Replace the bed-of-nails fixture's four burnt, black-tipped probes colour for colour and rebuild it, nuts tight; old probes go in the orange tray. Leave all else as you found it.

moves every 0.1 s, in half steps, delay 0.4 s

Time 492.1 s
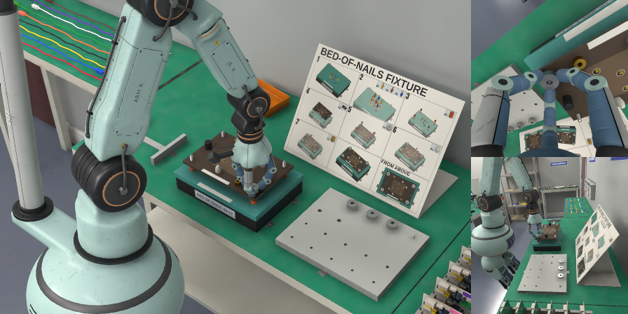C539 R493791575500600500552500585021t500482646i517509646m485509647e456653554

R499500502500622500500i485490492
R500498503500620500500
R500500503501620498500
R500500503501622498500
R500498503500622500500
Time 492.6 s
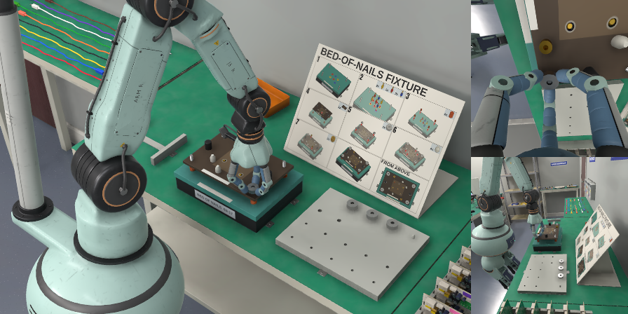C539 R493791575500600500599500489021t500482646i516510646m484509647e456653554

R502500501500620500500
R502500501501620498500
R502500501501620498500
R502500501500620500500
R502500501500622500500i485490492m515488491
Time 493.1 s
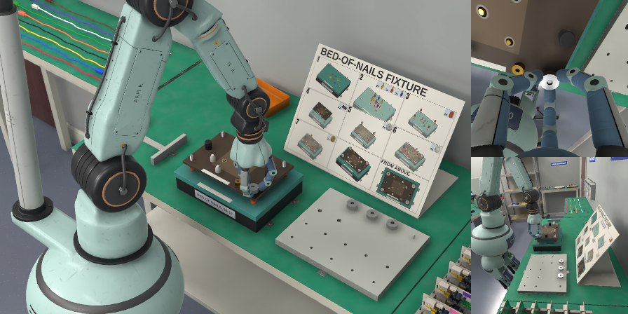C539 R493791575500600500534500406021t500482646i517510647m484510647e456653554

R502500501500612500500
R502498501500570500500
R502500501500526500500
hold
hold
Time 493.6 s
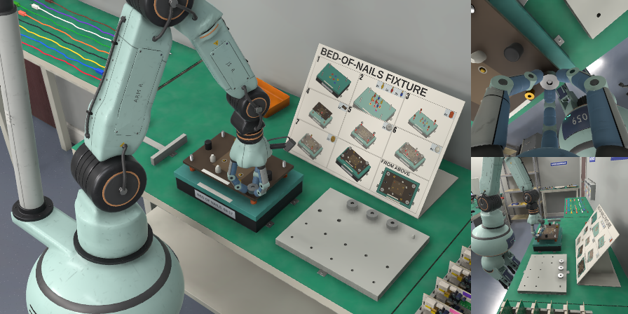C539 R493791576500600500438500421021t500482646i517509647m484509647e456653554

R502500501500494500500t500510495i489492494m512491493
R503500500500482500500t500504498i496497498m504497498
R501500498500442500500t500499500i501500500m499501500
R500500500500402500500t500497500i503501500m498502500
R500500500500382500500t500495500i505501500m497503500
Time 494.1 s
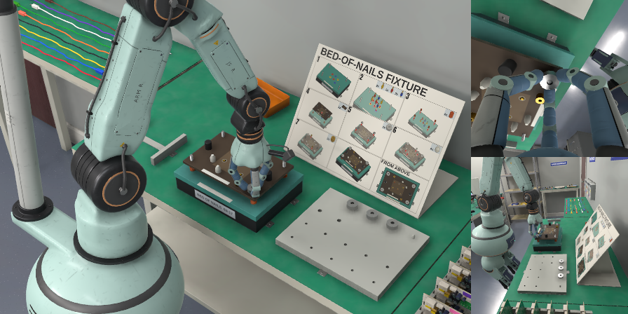C539 R493791576500600500424500435021t500482646i517510647m484509647e456653554

R500500500500378500500
R500500500500378500500t500498500i502501500
R500500500500378500500t500499500
R500500500500382500500m499500500
R500500500500380500500
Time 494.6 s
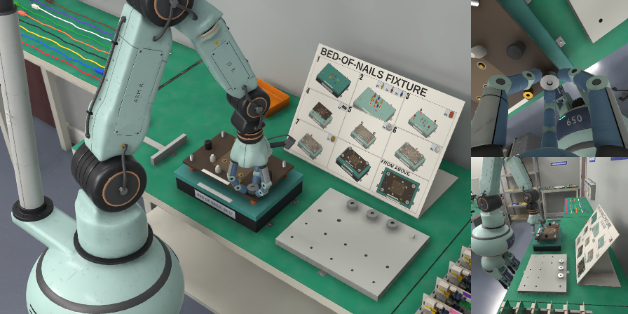C539 R493791576500600500498500400030t500477646i521511647m481512647e456653554

R500500500500380500500
R500500500500380500500
R500500500500378500500
R500500500500378500500
R500500500500380500500
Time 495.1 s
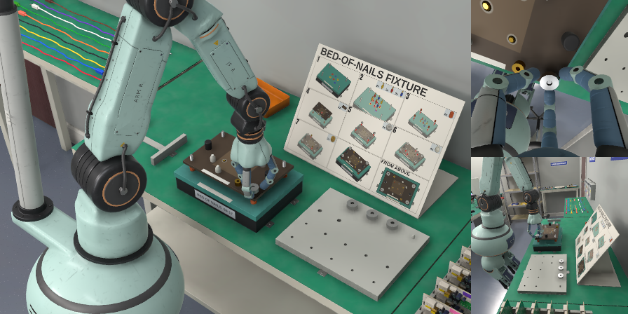C539 R493791576500600500589500454032t500476646i521512647m479512647e456653554

R500500500498378499500
R500500500498380499500
R500500500499378502500
R500500500499380502500
R500500500500378500500
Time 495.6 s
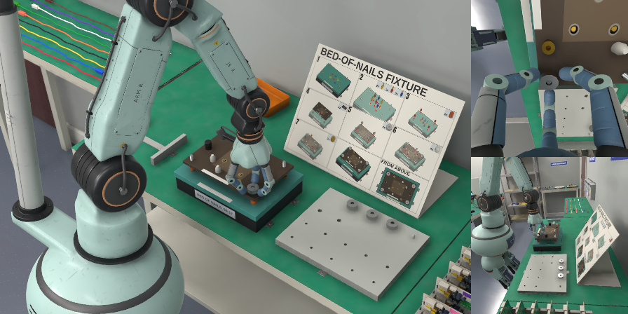C539 R493791576500600501586500551032t500476646i521512647m479512647e456652554

R500500500500378500500
R500500500498380499500
R500500500498380499500
R500500500500378500500
R500500500500380500500
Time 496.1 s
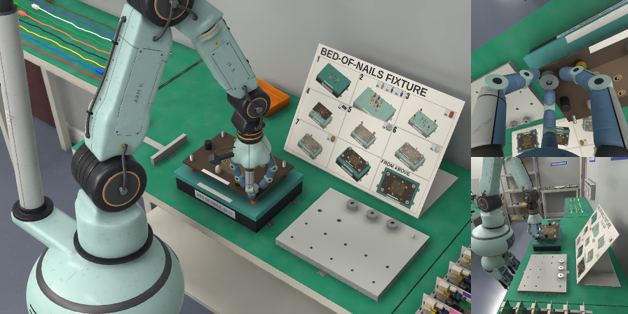C539 R493791576500600500479500598032t500476646i521512647m479512647e456653554

R500500500500382500500
R500500500500380500500
R500500500500388500500
R500500500500430500500
R500500500500474500500
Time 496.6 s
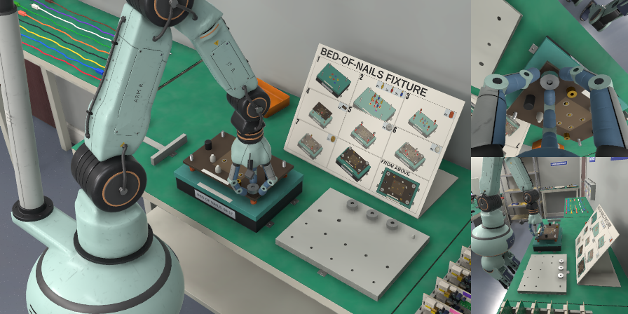C539 R493791576500600500403500524032t500476646i521512647m479512647e456653554

hold
hold
R500500500500502500500t500505500i495497500m505497500
R500500500500504500500
R500500500500504500500t500505500i495497500m505497500
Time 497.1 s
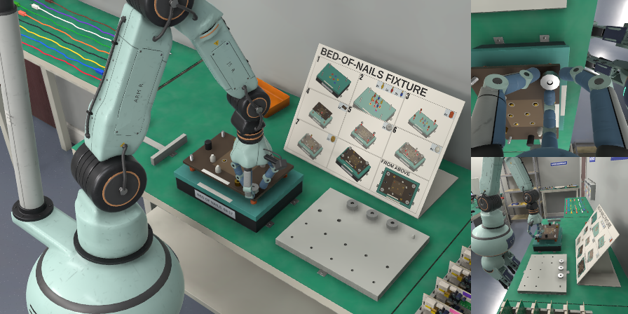C539 R493791576500600500405500470032t500476646i521512647m479512647e456653554

R500500500500514500500t500505500i499500499m505497499
R500500500500554500500t500502499i495497498m505497498
R500500500500596500500t500507496i488494494m510494494
R500500500500616500500t500511494i483491491m515490491
R500500500500622500500t500513494i481491490m516489490
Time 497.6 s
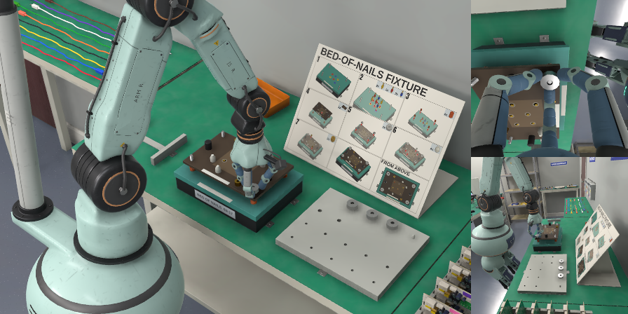C539 R493791576500600500403500476024t500481647i519510647m483510647e456653554

R500500500500622500500i482491491
R500498500500620500500
R500498500500620500500
R500500500500622500500
R500498500500622500500
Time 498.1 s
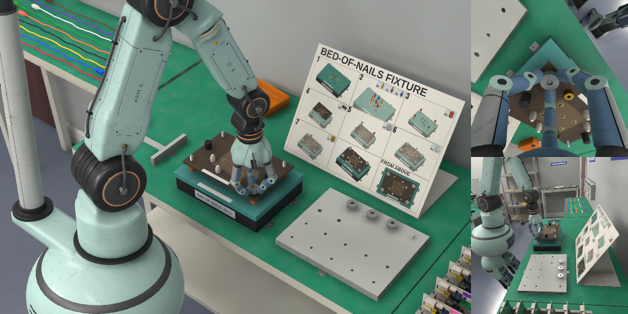C539 R493791576500600500428500570021t500482646i517509646m485510646e456653554

R500498500500620500500
R500500500501622498500
R500498500501622498500
R500498500502618501500
R500500500502620501500
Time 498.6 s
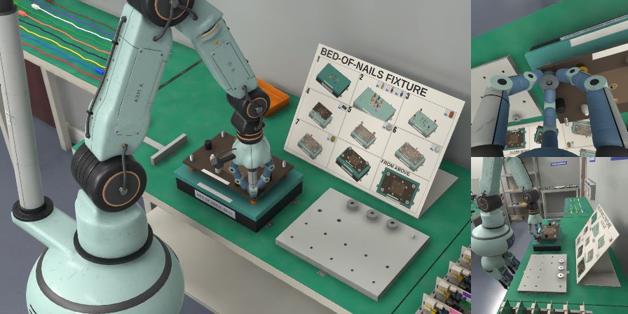C539 R493791576500600500520500598021t500481646i517509646m485509646e456653554

R500498500500622500500
R499498502500622500500
R499500502500620500500
R500498500500620500500
R500498500501620498500
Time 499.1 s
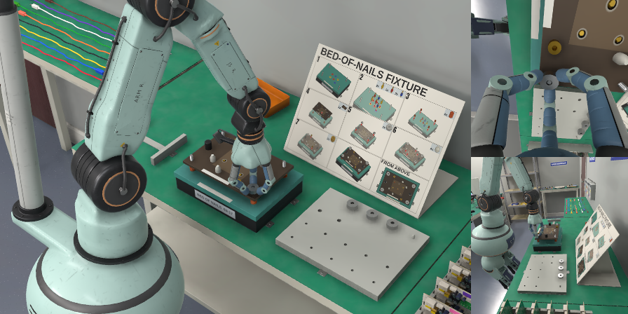C539 R493791575500600500597500523021t500481646i517509646m485509646e456653554

R500500500501620498500
R500498500500622500500
R500498500500622500500i484491491m515489491
R499500502500620500500
R499498502500620500500
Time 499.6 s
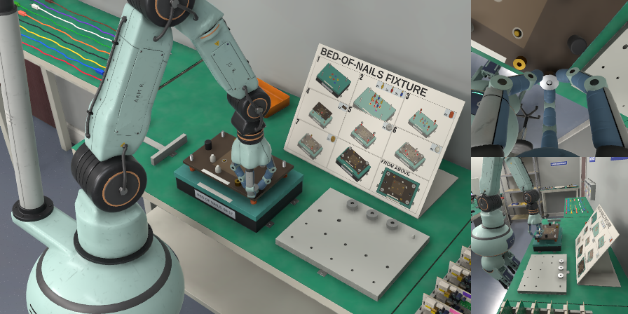C539 R493791575500600500555500416021t500482646i517509646m484509646e456653554

R502498501500620500500
R502500501500612500500
R500498500500572500500
hold
Rt500510495i486493493m512490493
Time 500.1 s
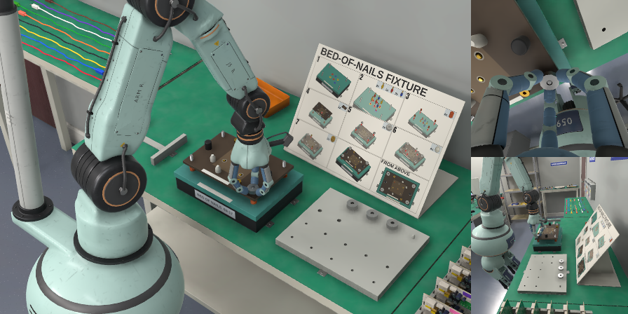C539 R493791575500600500458500409021t500482646i517509646m484509646e456653554

Rt500508496i489494494m510491494
Rt500506497i491495496m508493496
R502498501500496500500t500502499i497498499m503498499
R502500501500484500500t500499500i501500500m500501500
R500500500500444500500t500497500i502501500m498502500
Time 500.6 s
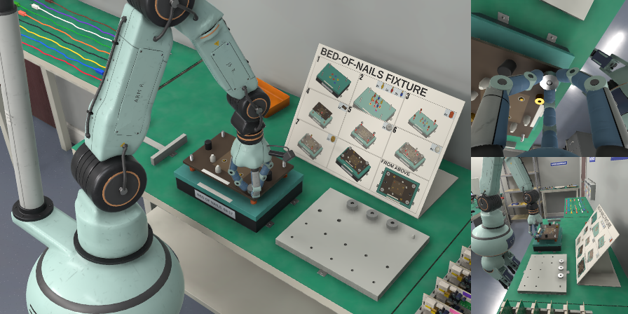C539 R493791575500600500424500435021t500481646i517509646m484509646e456653554

R500500500500404500500t500496500i503501499m497502499
R500500500500384500500
R500500500500380500500t500499500i502501500
R500500500500380500500m499501500
R500500500500380500500
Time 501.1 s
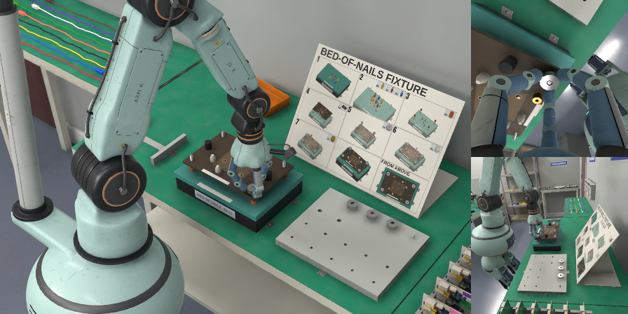C539 R493791576500600500446500416026t500479646i518510647m482510647e456653554

R500500500500380500500t500499500
R500500500500380500500
R500500500500380500500i500501500m499500500
R500500500500382500500
R500500500500380500500
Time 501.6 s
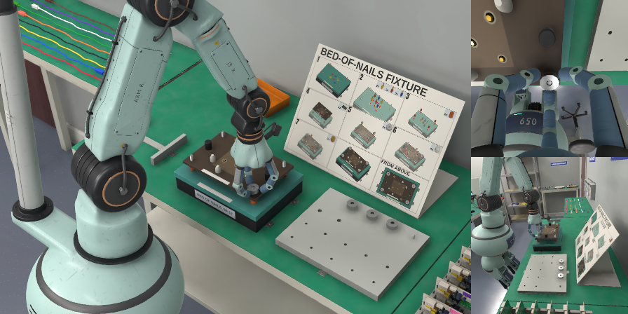C539 R493791576500600500552500414030t500477646i521511647m480512646e456653554

R500500500500380500500
R500500500500380500500
R500500500498380499500
R500500500498382499500
R500500500499380502500
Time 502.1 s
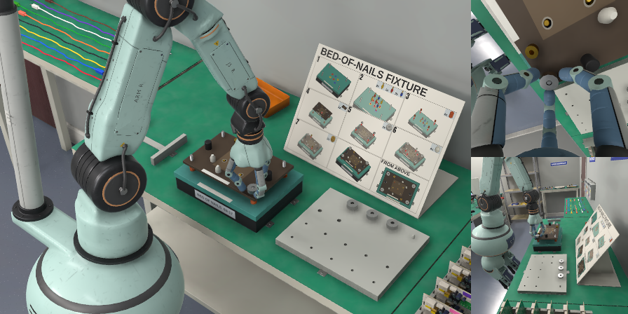C539 R493791576500600500600500509032t500476646i521512647m479512646e456653554

R500500500499380502500
R500500500500378500500
R500500500500380500500
R500500500500380500500
R500500500500380500500
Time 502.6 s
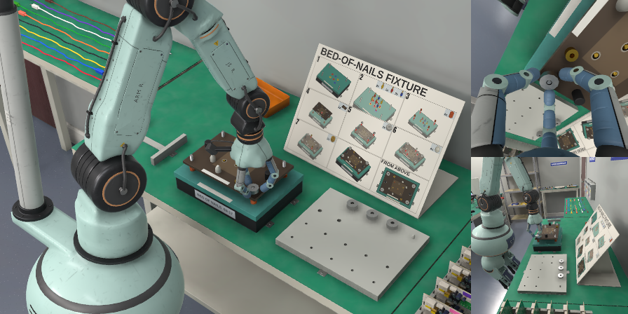C539 R493791576500600500525500597032t500476646i521512647m479512646e456653554

R500500500498380499500
R500500500498380499500
R500500500500380500500
R500500500500380500500
R500500500500388500500
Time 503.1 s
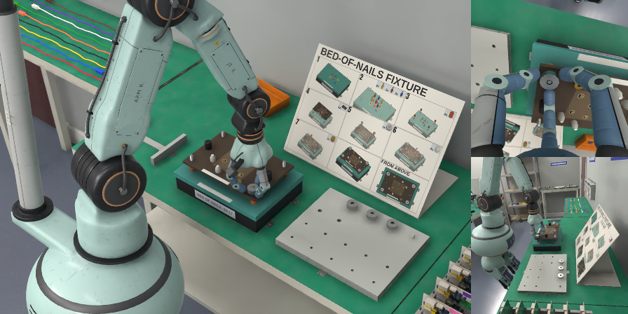C539 R493791576500600500423500564032t500476646i521512647m479512646e456653554

R500500500500430500500
R500500500500474500500
R500500500500496500500
hold
Rt500504500i496497500m504498500
